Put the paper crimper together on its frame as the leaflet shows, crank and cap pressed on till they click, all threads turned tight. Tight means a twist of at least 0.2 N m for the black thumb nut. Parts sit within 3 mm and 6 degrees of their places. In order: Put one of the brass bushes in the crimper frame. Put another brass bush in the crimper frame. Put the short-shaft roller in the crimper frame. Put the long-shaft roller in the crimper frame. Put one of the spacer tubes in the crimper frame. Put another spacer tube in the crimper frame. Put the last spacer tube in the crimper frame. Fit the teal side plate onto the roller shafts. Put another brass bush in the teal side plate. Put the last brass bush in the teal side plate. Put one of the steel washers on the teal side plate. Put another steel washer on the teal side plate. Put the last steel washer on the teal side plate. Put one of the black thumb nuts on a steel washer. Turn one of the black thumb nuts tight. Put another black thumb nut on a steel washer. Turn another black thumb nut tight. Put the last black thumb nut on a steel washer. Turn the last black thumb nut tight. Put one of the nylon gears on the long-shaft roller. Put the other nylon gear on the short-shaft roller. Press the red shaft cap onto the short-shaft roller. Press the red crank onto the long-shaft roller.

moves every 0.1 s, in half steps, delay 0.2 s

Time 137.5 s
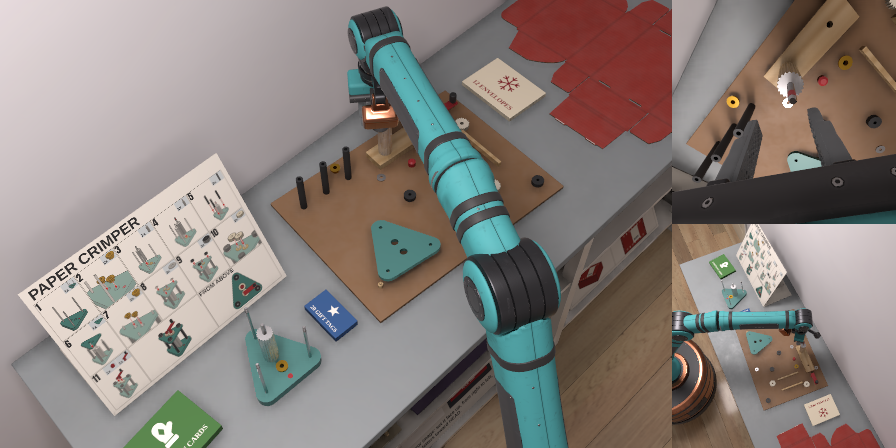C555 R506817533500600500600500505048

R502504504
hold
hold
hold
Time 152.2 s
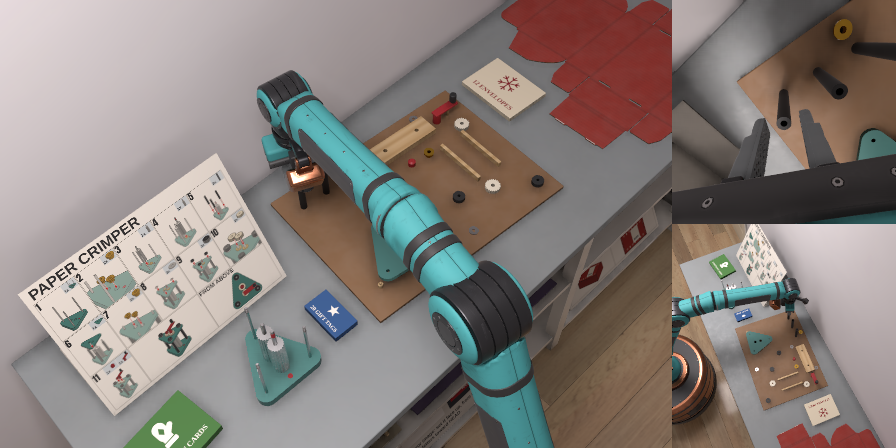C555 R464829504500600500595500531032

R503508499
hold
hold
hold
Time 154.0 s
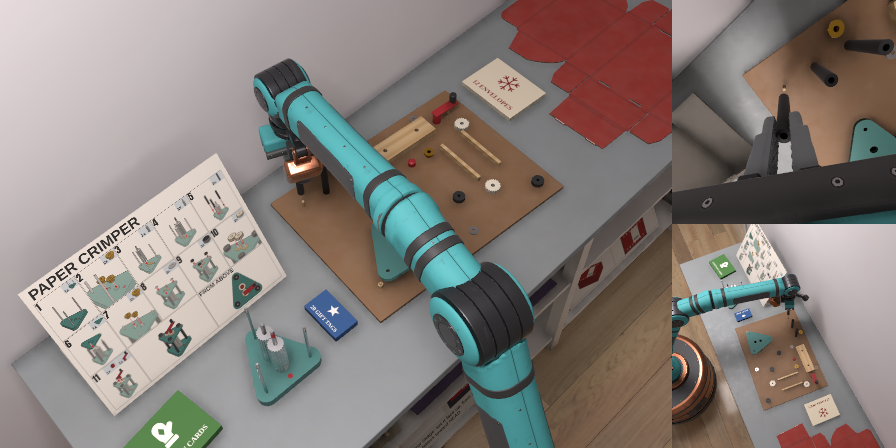C555 R463813501500600500595500531013

R482418349
R482442336
R480460329497502501500
R481470326
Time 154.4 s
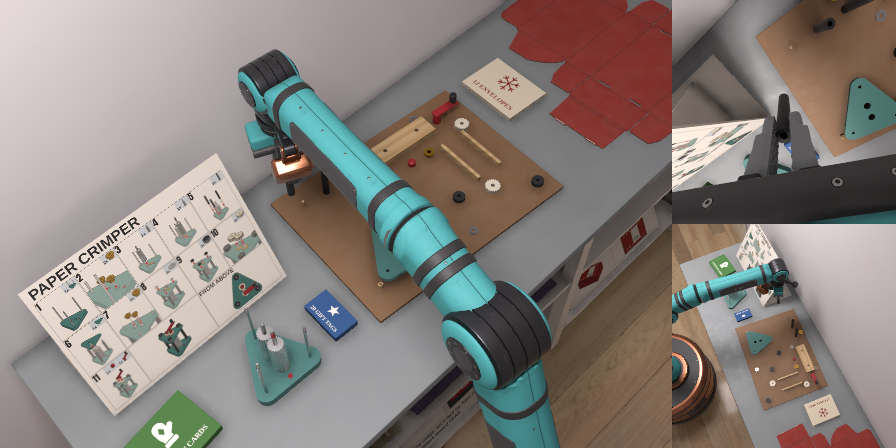C555 R461796481500600501595499531013

R479474323
R480476324
R481478322
R480478324
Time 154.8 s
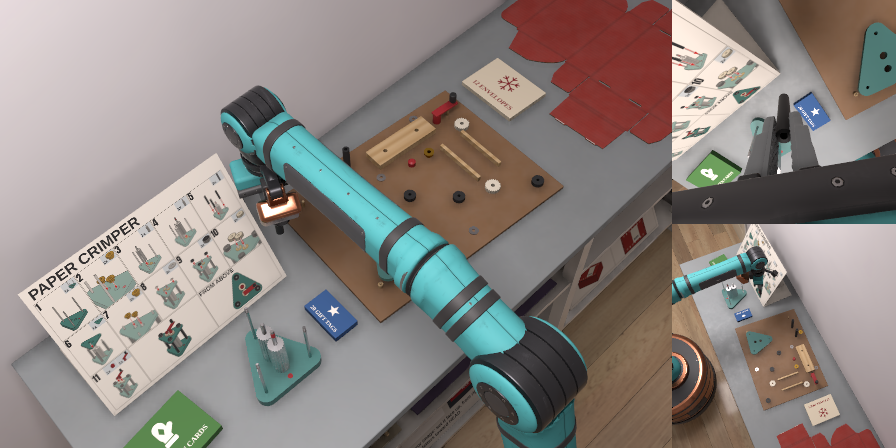C555 R457792454500600501595500530013

R481480322
R480482324
R479490332
R483500348
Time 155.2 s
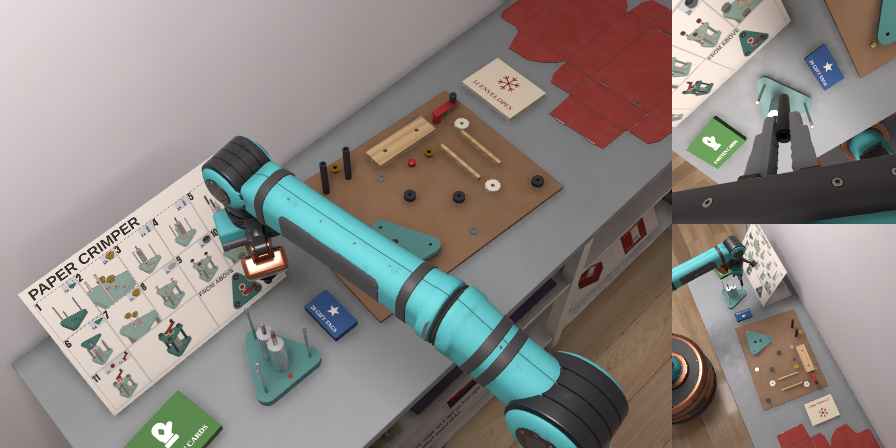C555 R453788422500600501595500530013

R486514378
R490524411
R495522448
hold
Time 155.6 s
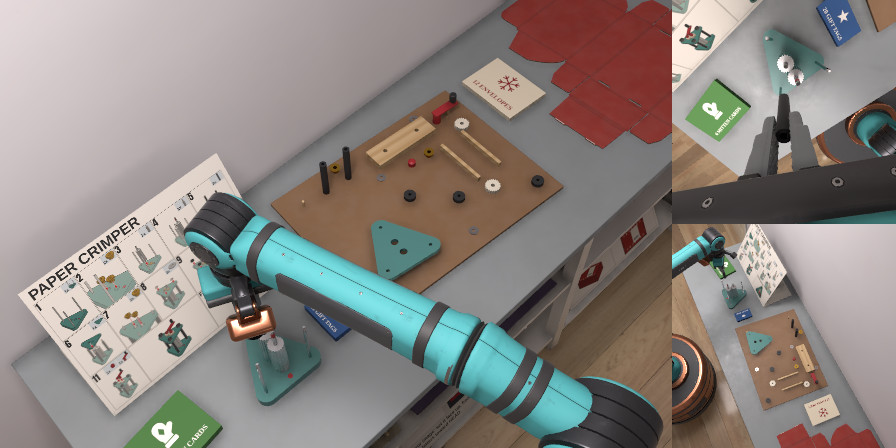C555 R451789403500600501595500530013

R501504490
hold
hold
hold
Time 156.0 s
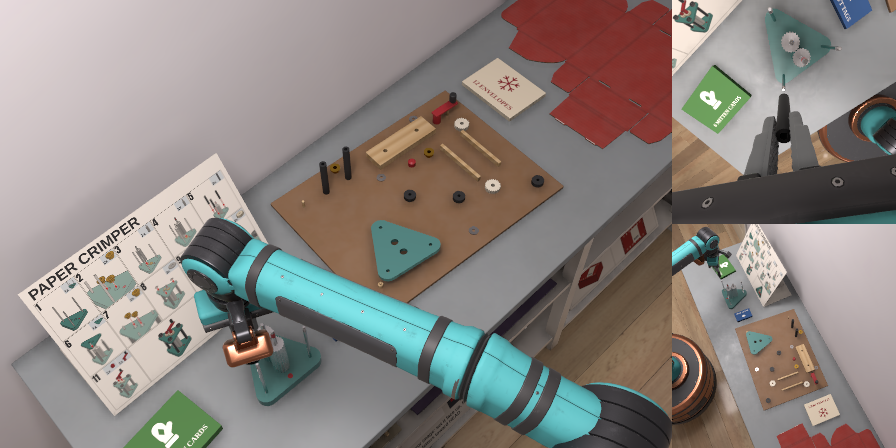C555 R450791398500600500595500530013

R502500501
R502504501
R502510501
R502512501
R503512499
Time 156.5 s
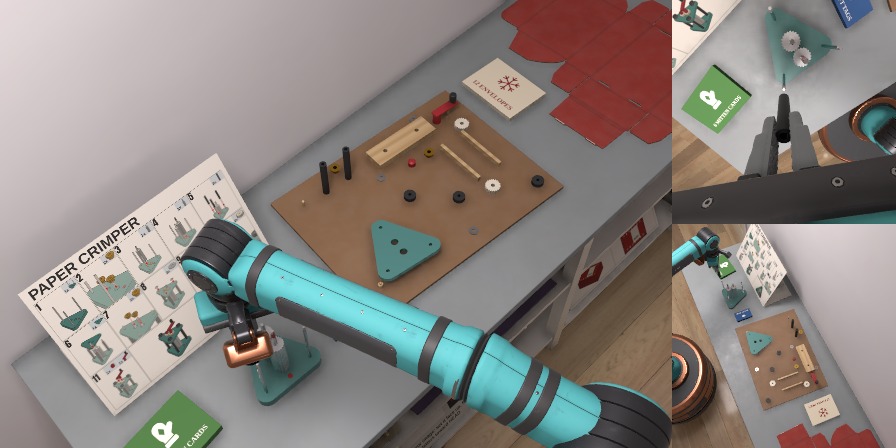C555 R450792398500600500595500530013

R503512499
R503512499
R503514499
R503514499
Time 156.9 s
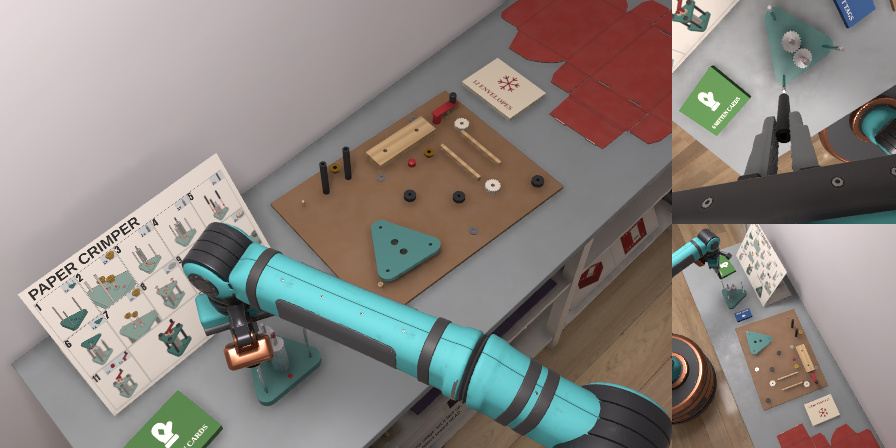C555 R450795398500600500595500530013

R503514499
R503512499
R503512499
R503512499
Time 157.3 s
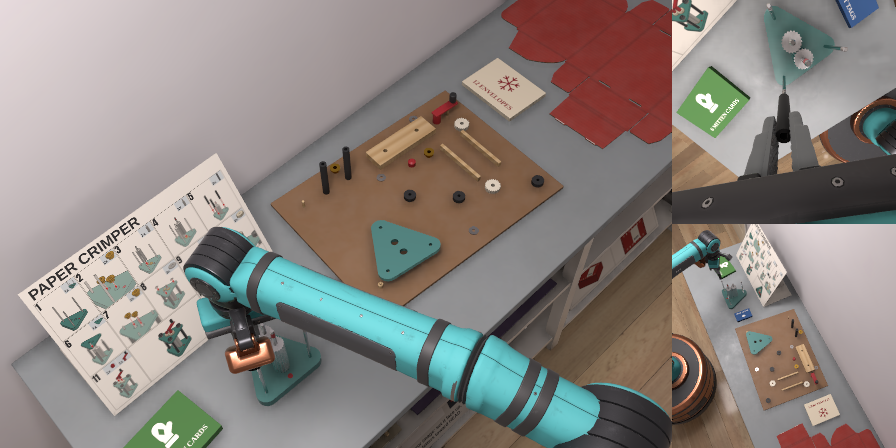C555 R450797398500600500595500530013

R503512499
R503512499
R503512499
R503512499
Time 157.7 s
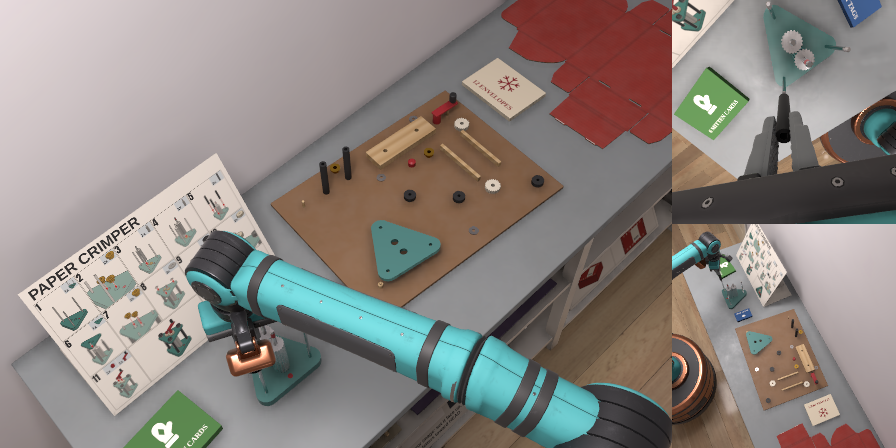C555 R450800398500600500595500530013

R503512499
R503512499
R503510499
hold
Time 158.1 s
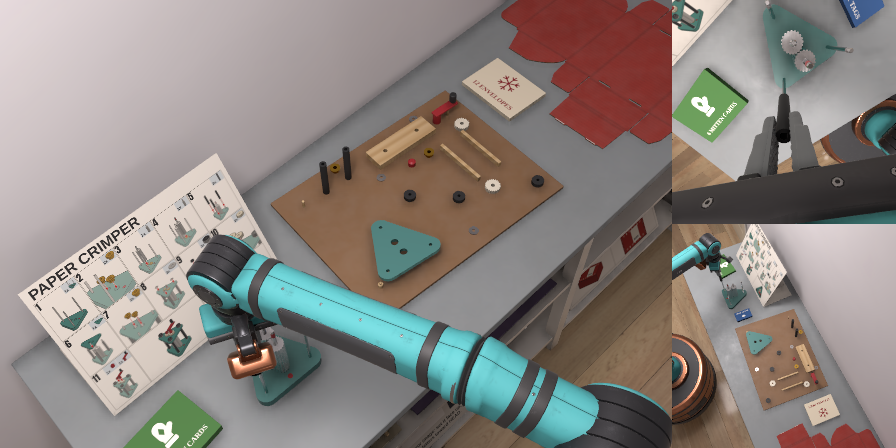C555 R450802398500600500595500530013

hold
hold
hold
R503514499
R503530499
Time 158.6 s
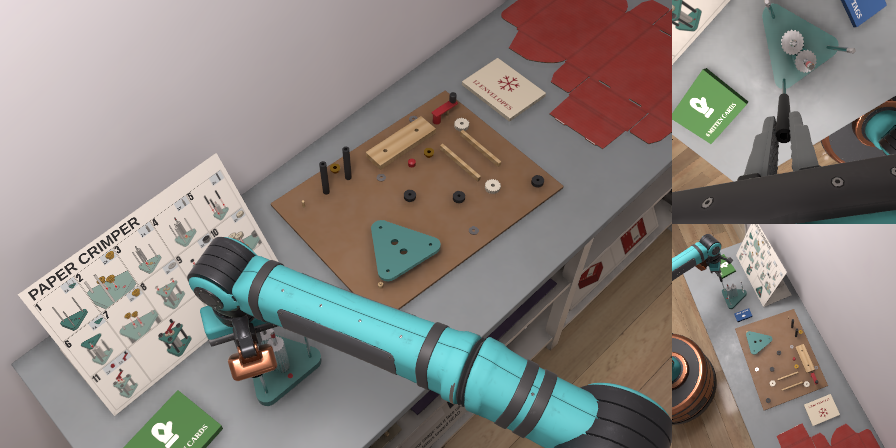C555 R450803398500600500595500530013

R501554498
R501572498
R501604498
R503598499
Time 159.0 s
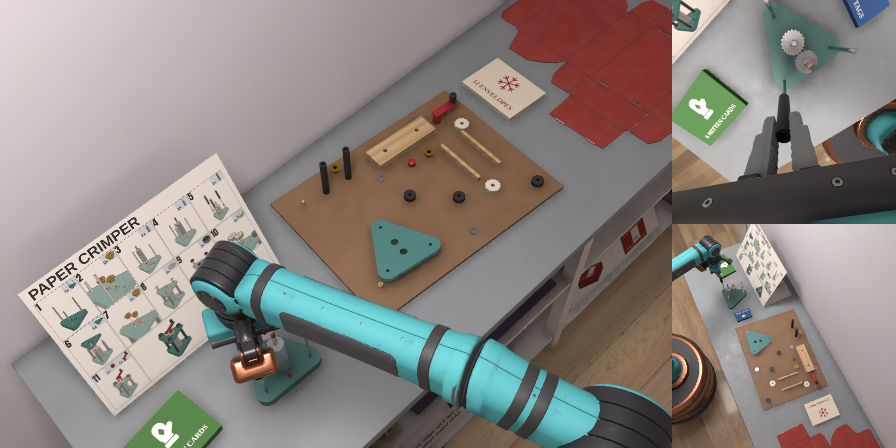C555 R450809398500600500595500530013

R503584497
R503574499
R503558499
R503542499
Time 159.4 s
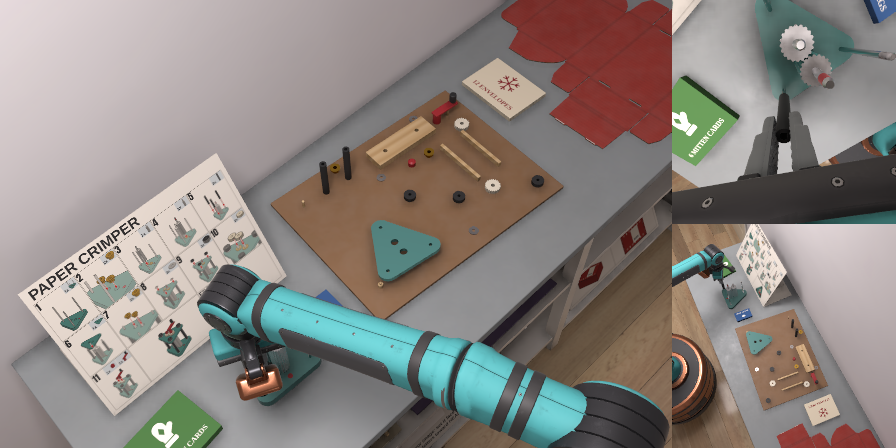C555 R450824398500600500595500530013

R503524497
hold
hold
hold
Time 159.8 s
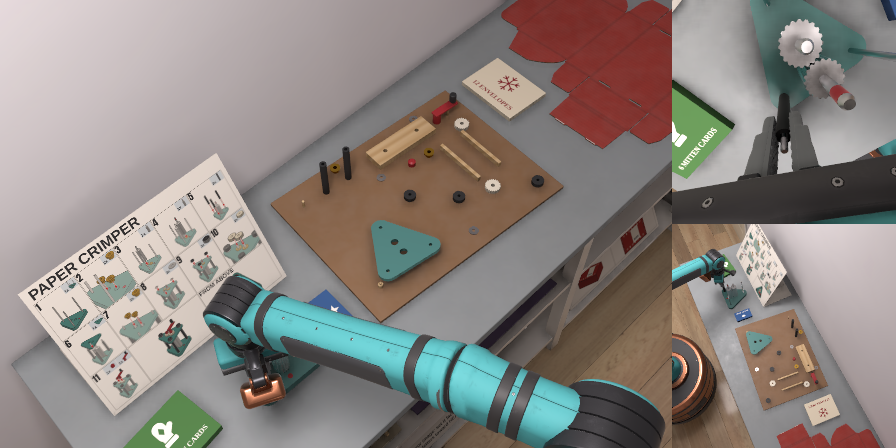C555 R450830398500600500595500530013

hold
R501498498500500500513
hold
hold
hold
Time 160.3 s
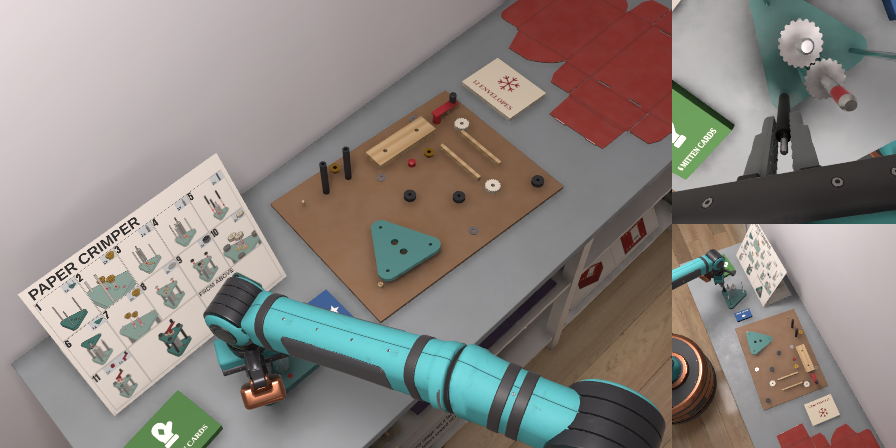C555 R450830398500600500595500530026

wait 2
R503476499
R503452499
R503420499
R503394503500500500506
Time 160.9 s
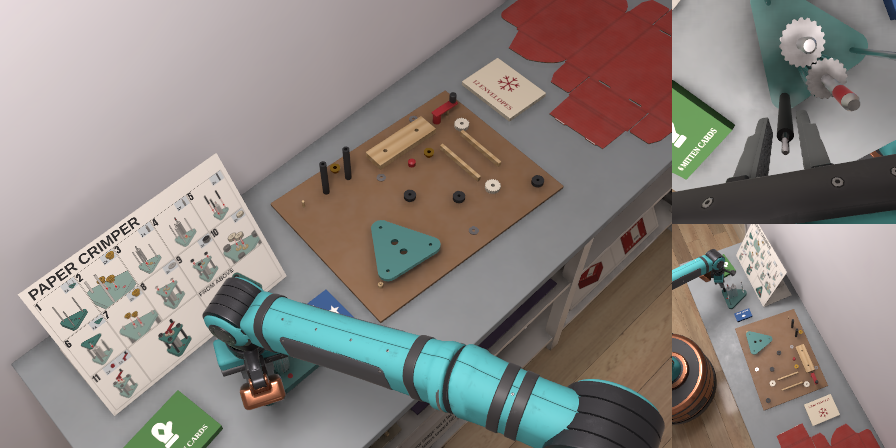C555 R450829398500600500595500530026

R508376521
R513368546500502500500
R521384584
R529410616
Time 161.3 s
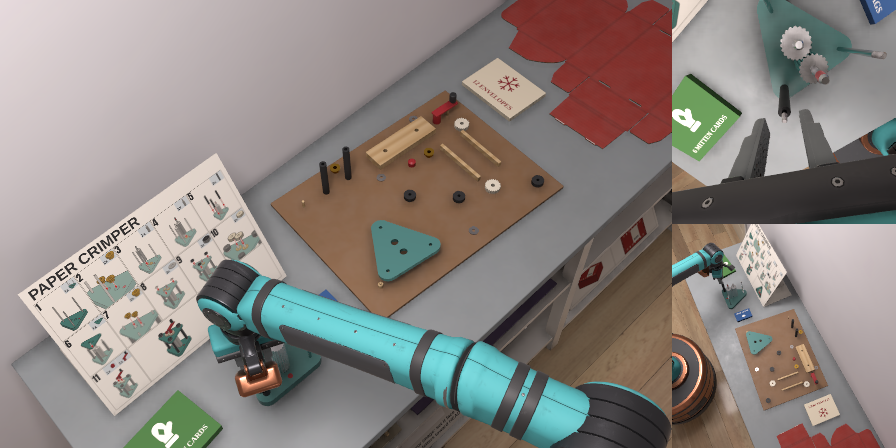C555 R450810401500600500595500530032

R536446641500502500500
R538474654
R539496658502504499500
R539508660
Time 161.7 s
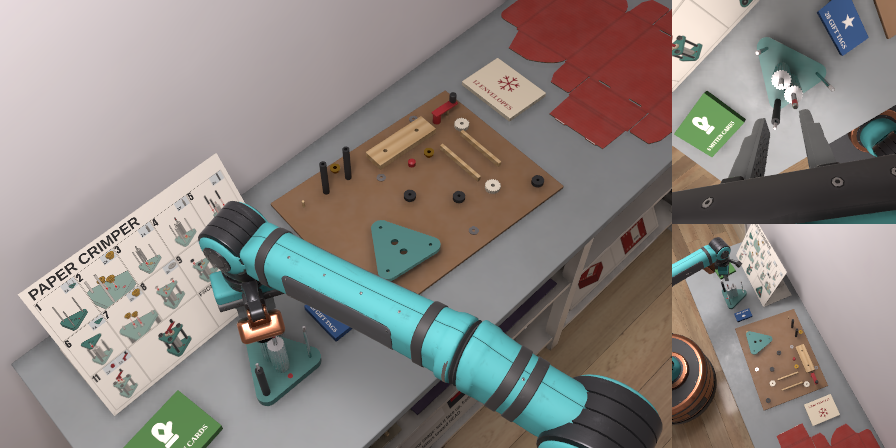C555 R454799418500600499596501529032

R539516662502504499500
R540518662
R541518662
R541518661502502501500
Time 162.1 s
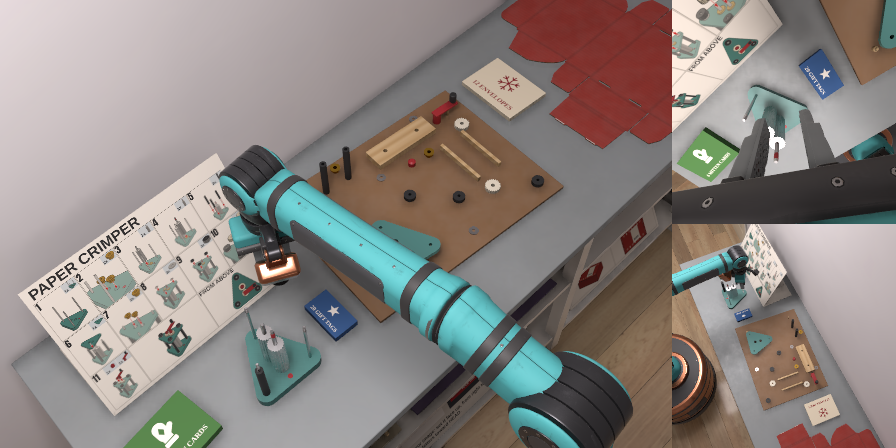C555 R460800443500600499596500528032

R540518661502504501500
R539520663
R538522662
R539526662502502499500
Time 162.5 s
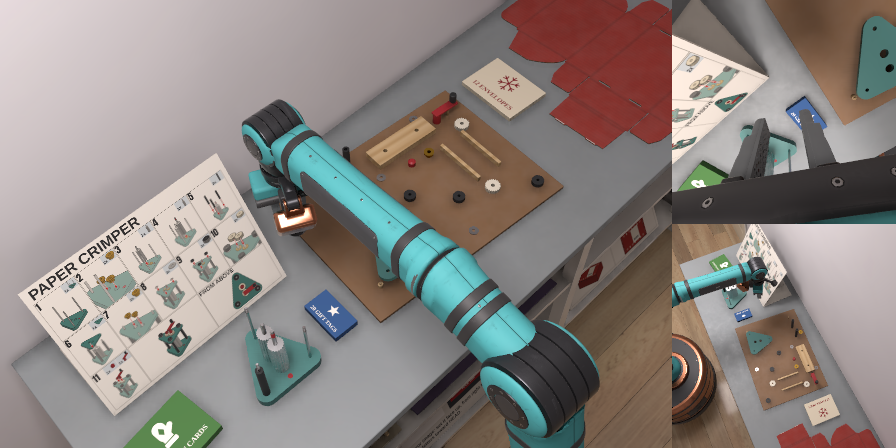C555 R466803468500600499597501526032

R539532659
R538542653502502501500
R535556635500502500500
R529568611
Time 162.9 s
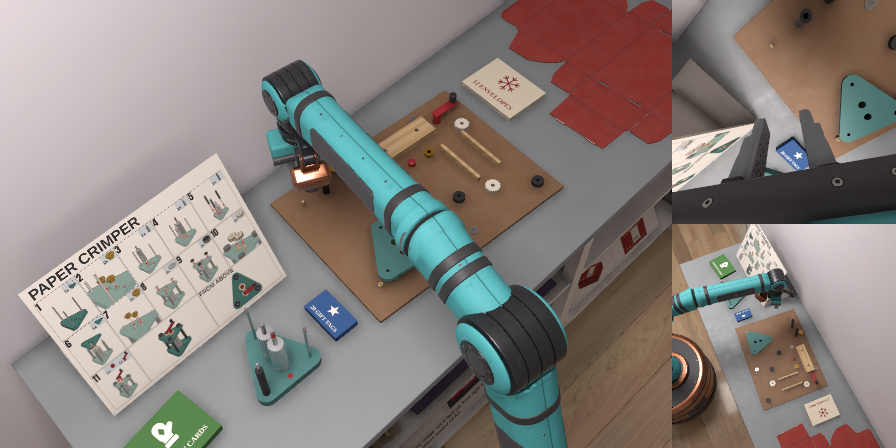C555 R471807494500600500597500525032

R520572577
R513566547
R507544520
hold
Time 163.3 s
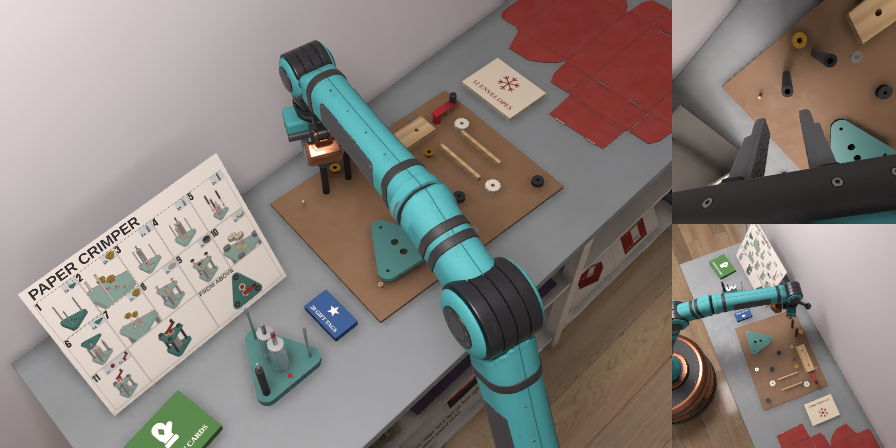C555 R475819512500600499597500524032

R502508500502502500500
hold
hold
hold
